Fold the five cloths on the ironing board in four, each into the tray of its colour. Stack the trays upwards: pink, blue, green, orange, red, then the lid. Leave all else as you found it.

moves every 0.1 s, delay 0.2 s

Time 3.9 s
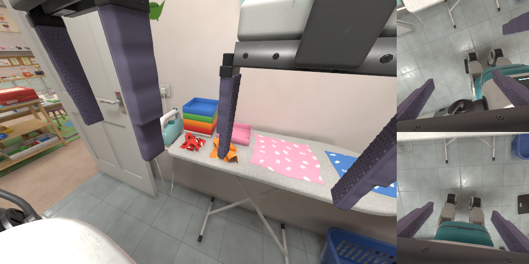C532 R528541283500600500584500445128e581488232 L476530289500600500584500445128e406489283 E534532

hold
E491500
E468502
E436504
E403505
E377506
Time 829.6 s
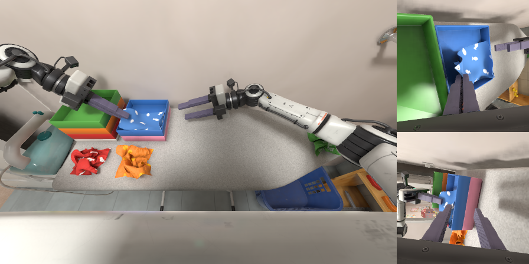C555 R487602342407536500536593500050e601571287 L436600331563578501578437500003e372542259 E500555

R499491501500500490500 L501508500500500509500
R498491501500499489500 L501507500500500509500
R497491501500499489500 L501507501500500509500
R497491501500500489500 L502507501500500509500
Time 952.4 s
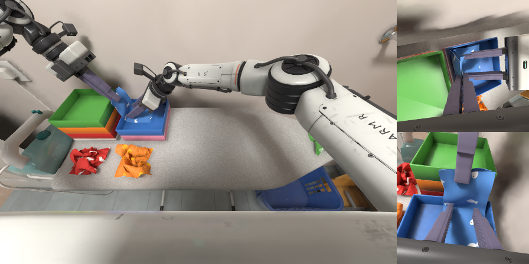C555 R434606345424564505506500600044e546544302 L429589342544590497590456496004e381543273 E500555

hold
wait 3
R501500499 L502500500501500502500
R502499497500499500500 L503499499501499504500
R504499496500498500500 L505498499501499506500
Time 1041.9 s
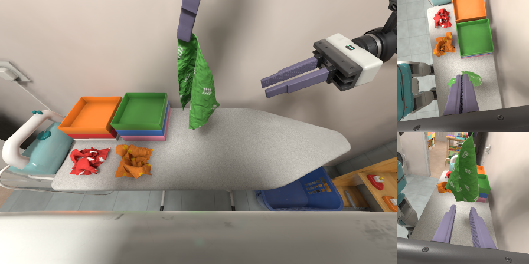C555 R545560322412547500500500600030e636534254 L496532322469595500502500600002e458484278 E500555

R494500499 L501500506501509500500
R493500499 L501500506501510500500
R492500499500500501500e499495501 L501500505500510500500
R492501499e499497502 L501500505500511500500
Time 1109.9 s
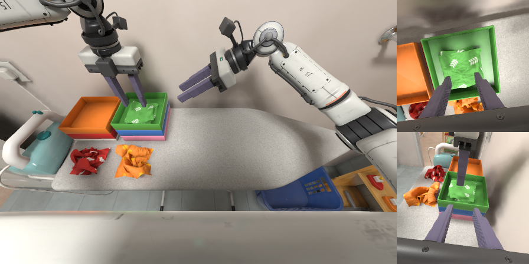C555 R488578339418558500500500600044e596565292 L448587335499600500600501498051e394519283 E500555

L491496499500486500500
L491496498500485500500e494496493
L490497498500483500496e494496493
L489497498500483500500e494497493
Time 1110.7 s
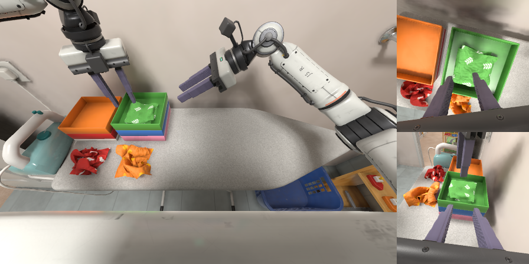C555 R488578339418558500500500600044e596565292 L440583333500600500590500544044e389517277 E500555

L486499496500482500500
L486500496500482501500
L487501495500483500496
L486501494500483500500
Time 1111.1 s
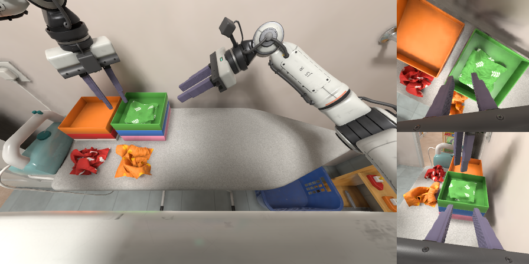C555 R488578339418558500500500600044e596565292 L434583332500600500574500567039e385518274 E500555

L486500494500483500500
L486500494500484500500
L487501494499486500496e494499491
L488501494499487500500
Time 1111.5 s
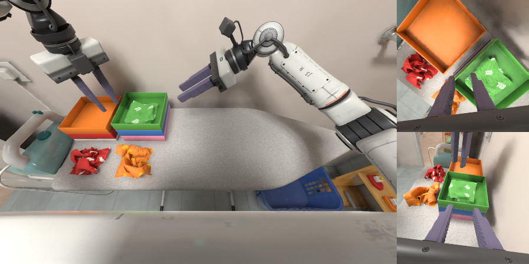C555 R488578339418558500500500600044e596565292 L427583329500600501552499585035e381519269 E500555

L489500495500488500500
L493500497500493500500
hold
hold
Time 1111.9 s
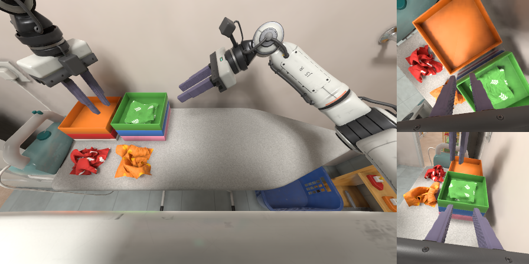C555 R488578339418558500500500600044e596565292 L423584327501600500538500593031e379520266 E500555

hold
L490501496500495501500
L480502493500490501500
L475504491500487500500
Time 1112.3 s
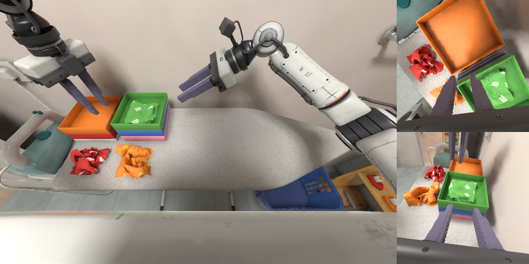C555 R488578339418558500500500600044e596565292 L421584326500600500535500594031e378520265 E500555

L475506490500486500497
L475508490500485500500
L476510491500485500500
L476516491500488501500
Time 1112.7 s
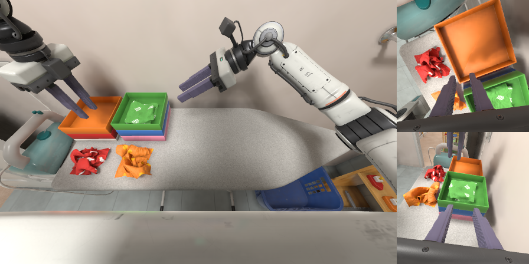C555 R488578339418558500500500600044e596565292 L412586322500600500517500598031e373524257 E500555

L478522491500492501500
L486525494500495500500
L494526498500497500497
L498526500
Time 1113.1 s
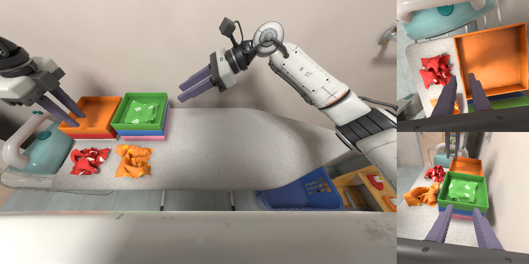C555 R488578339418558500500500600044e596565292 L402595318500600500501500600028e370529250 E500555

L500524500e500500500
L500514500e500499500
hold
hold
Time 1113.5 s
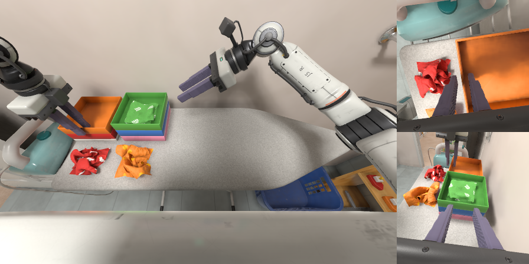C555 R488578339418558500500500600044e596565292 L401604318499600500500500600025e370530251 E500555

L500500500
L500500500500500500476
hold
hold
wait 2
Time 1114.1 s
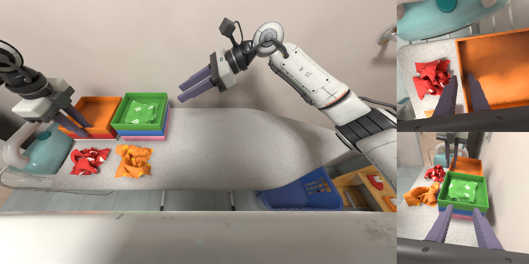C555 R488578339418558500500500600044e596565292 L401604318499600500499500600023e370531250 E500555

hold
hold
hold
L500491500
L501483500500500499500
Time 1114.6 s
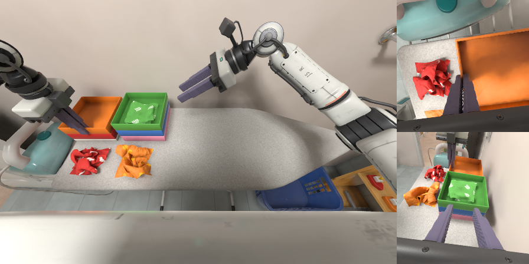C555 R488578339418558500500500600044e596565292 L401604318499600500499500600004e370531250 E500555

L501477500
L501475500
L503474501
L505476500
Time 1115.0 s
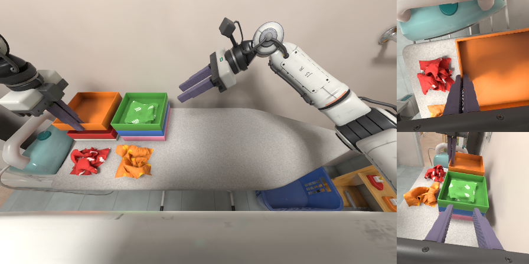C555 R488578339418558500500500600044e596565292 L402594318500600500499500600004e370529250 E500555

L508479500
L510484500
L508491501
L503497500
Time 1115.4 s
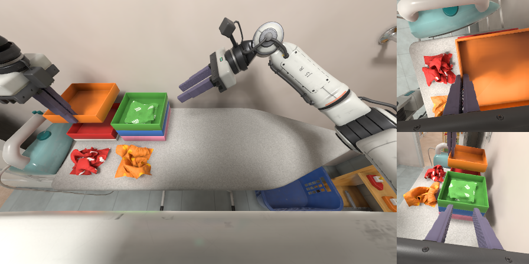C555 R488578339418558500500500600044e596565292 L405586318500600500499500600004e371526252 E500555

hold
hold
L512499500
L525498501
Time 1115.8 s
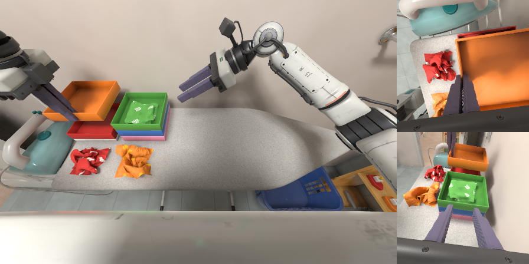C555 R488578339418558500500500600044e596565292 L406586318500600500499500600004e371526252 E500555

L532497501501501501500e507489512
L534497501501501500500e509488514
L536498500e511489517
L538500500e513489519
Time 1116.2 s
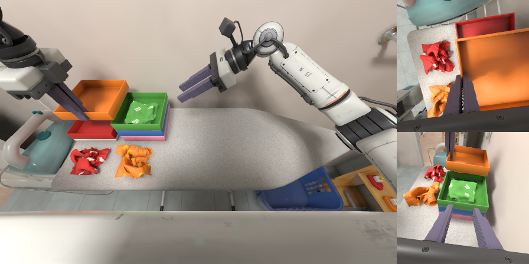C555 R488578339418558500500500600044e596565292 L420585319500600500500500600004e374522258 E500555

L539501500
L538501500
L536501500
L535503500
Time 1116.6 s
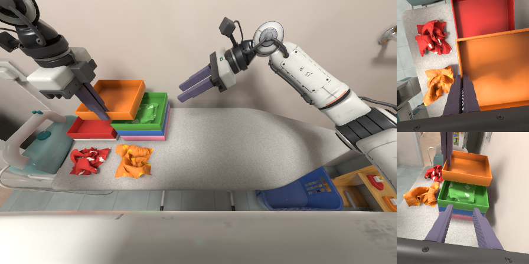C555 R488578339418558500500500600044e596565292 L437585319500600500500500600004e380517267 E500555

L532505500
L526506500
L515504500
hold
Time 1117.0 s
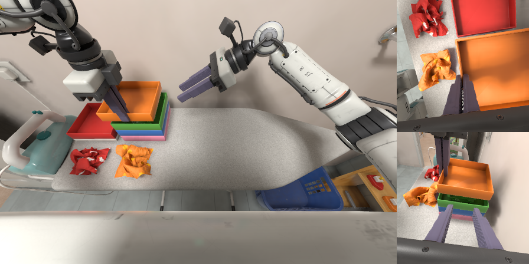C555 R488578339418558500500500600044e596565292 L448587319500600500500500600004e387515275 E500555

hold
hold
hold
L500501501
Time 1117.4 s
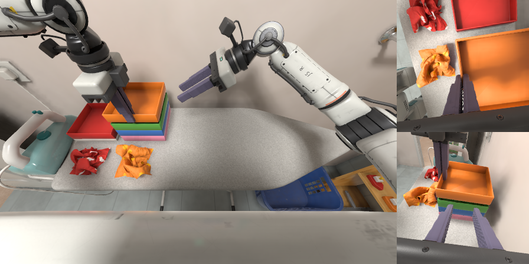C555 R488578339418558500500500600044e596565292 L450587319500600500500500600004e388515275 E500555

L500502501
L500504501
L500504500
L500504500
L500504500
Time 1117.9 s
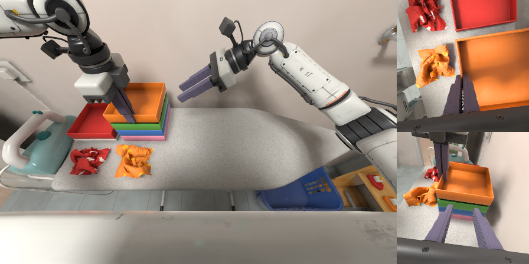C555 R488578339418558500500500600044e596565292 L450589319500600500500500600004e388516276 E500555

L500503500
L500502500
L500502500
hold
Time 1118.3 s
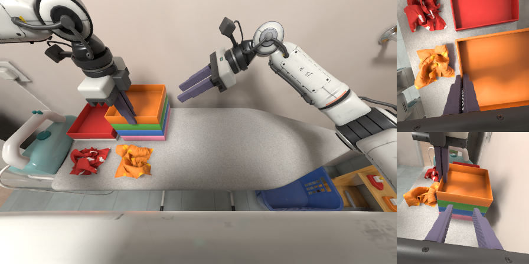C555 R488578339418558500500500600044e596565292 L450590319500600500500500600004e388516276 E500555

hold
L500500500500500500500
hold
hold
hold
L500500500500500500519
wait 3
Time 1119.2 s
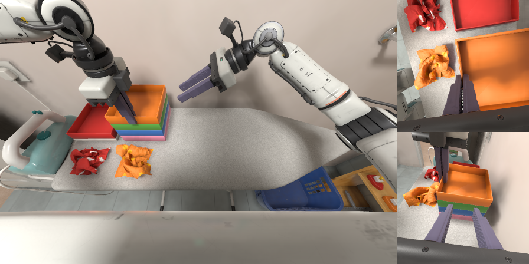C555 R488578339418558500500500600044e596565292 L450590319499600500500500600004e388516276 E500555

hold
hold
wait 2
L500492500
L500485500500499499500
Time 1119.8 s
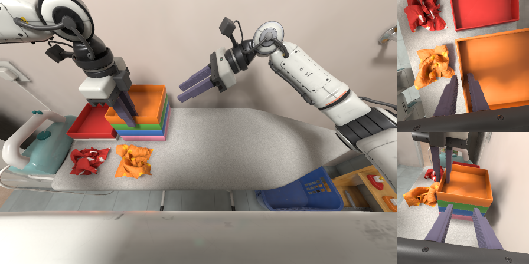C555 R488578339418558500500500600044e596565292 L450590319499600500500500600023e388516276 E500555

L500481500
L499482500
L500489500
L500496500
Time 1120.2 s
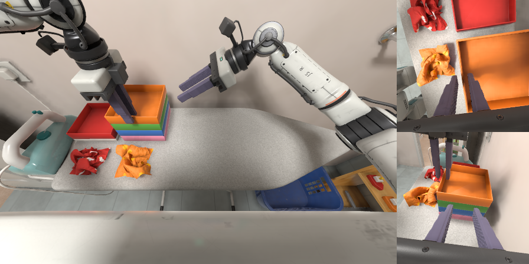C555 R488578339418558500500500600044e596565292 L450584319500600500499500600023e388514275 E500555

hold
hold
L498498496500495500500
L496496491500490500503
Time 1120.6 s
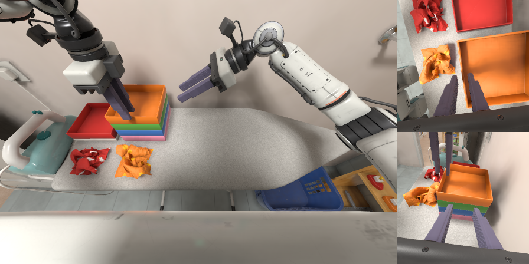C555 R488578339418558500500500600044e596565292 L450582319500600500499500600023e388514275 E500555

L495495489500487500500
L495495489500486500505
L495496488499486500500
L495497488499485500500
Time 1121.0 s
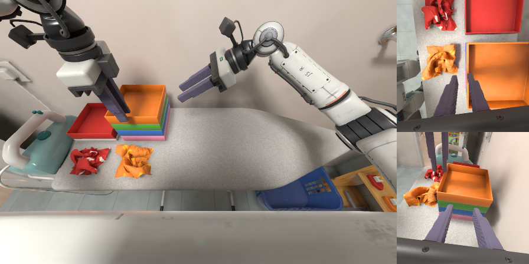C555 R488578339418558500500500600044e596565292 L447580314500600500479500598028e385514272 E500555

L494498488500484500500e494496489
L494499487500484500503
L494501487500484500500
L494503488499483500500
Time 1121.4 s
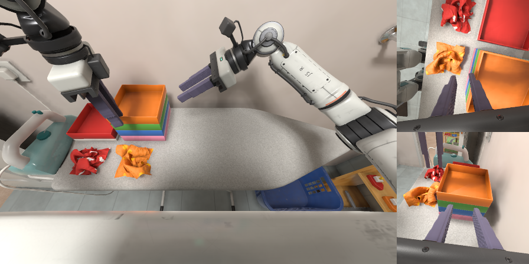C555 R488578339418558500500500600044e596565292 L445579308500600500456500590031e383513267 E500555

L494504488499482500500
L494506488500482500500
L494507488500483500500
L494508488500483500504
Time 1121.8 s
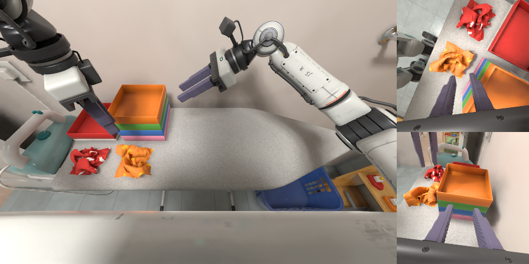C555 R488578339418558500500500600044e596565292 L442581303501600500433500575031e379514263 E500555

L494508488500482501500
L494509488500482500500
L493510487499482500500
L493511487499482500505e493505489
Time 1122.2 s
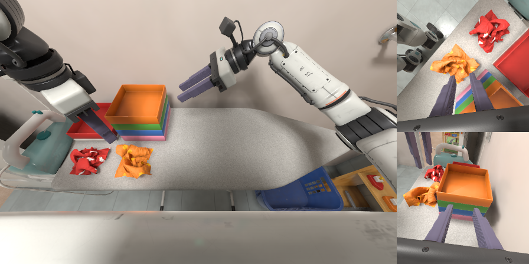C555 R488578339418558500500500600044e596565292 L440584298500600500418500557031e376517258 E500555

L493513487500483500500e493506488
L493514486500483500500e492509487
L493517486500483500500
L493519488500484500500
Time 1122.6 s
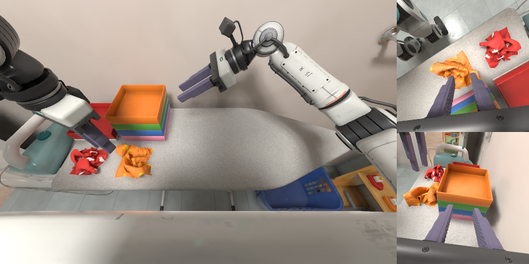C555 R488578339418558500500500600044e596565292 L437590292500600500406500533036e373521253 E500555

L495520490500484500500
L496522491500485500500
L498525493500488500500
L500527495500490499500
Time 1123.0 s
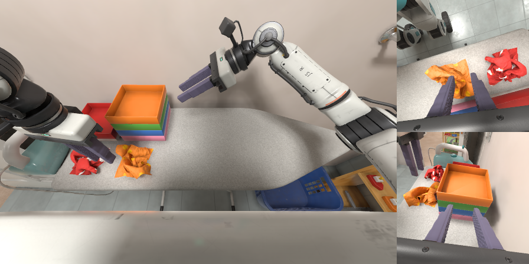C555 R488578339418558500500500600044e596565292 L434600287501600500400501507036e370526249 E500555

L501531497500493498500
L500533498500495498500
L500521499500497499500
hold
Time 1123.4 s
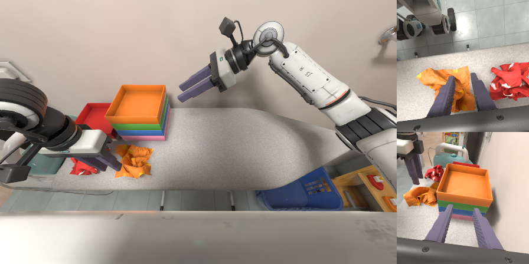C555 R488578339418558500500500600044e596565292 L435614286503600500400503496036e369531249 E500555

L500500500
hold
hold
L500504500
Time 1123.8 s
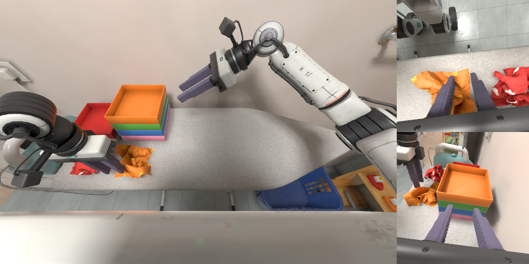C555 R488578339418558500500500600044e596565292 L435614286503600500400503496036e369531249 E500555

L500509499500501499500
L499511499
L499511499500501499497e499509498
L499511499
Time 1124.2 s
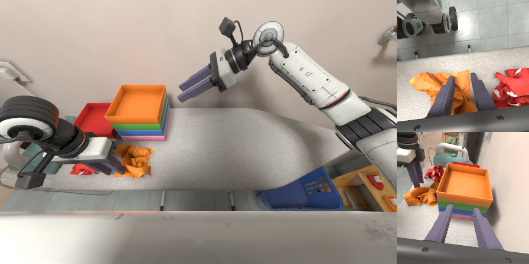C555 R488578339418558500500500600044e596565292 L434618286504600500400504497036e369533248 E500555

L499510500
L499506500
hold
hold
